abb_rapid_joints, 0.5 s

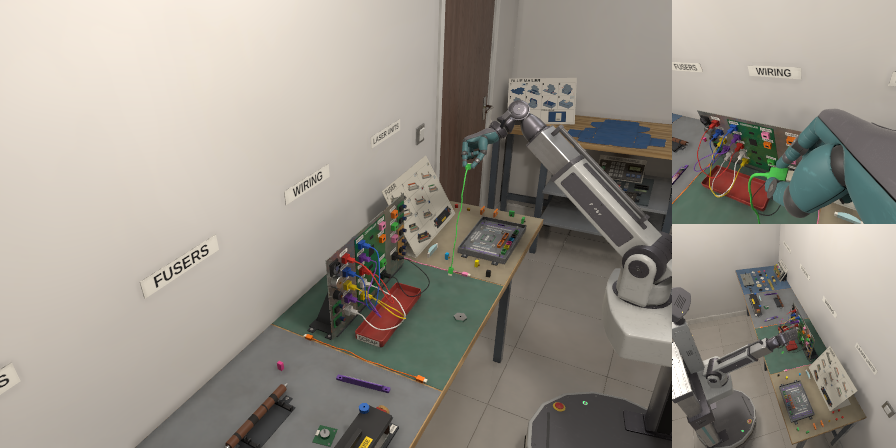R joints 27 126 110 45 -92 11, 601 -88 1313, 9 66 -74, 99 -13 0, 0, tips 17 34 122, 16 61 122, 7 33 72, -8 30 65, -17 31 58. Torso joints 601. Base. Camera 407 1523 1964, 34 -81 -47, -93 -36 -6
MoveAbsJ [27.2,126.4,109.7,44.8,-92.2,11.4], vmax, fine, tool0;
g_MoveTo 0.0;
Set_thumb [17.3,34.1,122.5];
Set_index [16.0,60.9,122.0];
Set_middle [6.8,32.8,72.0];
Set_ring [-8.1,29.5,65.4];
Set_little [-17.1,30.6,57.9];
Set_torso [601.4];
Set_base [0.0,0.0,0.0];

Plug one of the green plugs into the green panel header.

g_MoveTo 0.1;
Set_thumb [17.5,41.7,120.1];
Set_index [17.0,54.6,120.9];
Set_middle [6.8,32.9,72.2];
Set_ring [-8.7,29.9,64.1];
Set_little [-16.0,30.6,58.8];
Set_base [-0.9,142.9,-0.2];
